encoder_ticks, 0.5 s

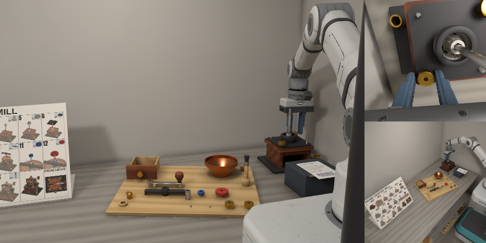R joints 21 61 59 1 62 164, 718 -244 109, -2 3 -100, 9 100 3, 30. Torso joints 512. Base. Camera -391 449 488, 94 -23 -26, -25 -97 -3
2284,2742,2719,2064,2749,3911,30,512,0,0,2048

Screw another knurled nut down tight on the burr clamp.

2283,2745,2712,2061,2754,3320,30,512,0,0,2048
